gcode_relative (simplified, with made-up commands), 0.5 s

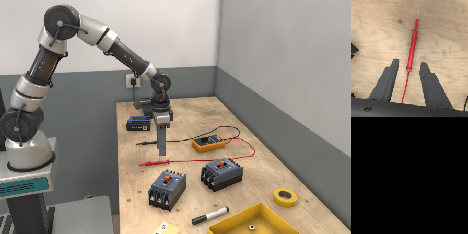R 485 -56 70, 0 0 -100, 9 100 0, 40. Camera 258 -973 617, 27 88 -40, 96 -29 0

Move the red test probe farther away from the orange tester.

G91 G1 X-0.7 Y2.4 Z-46.1 A0.0 B0.2 C0.7 S35.5
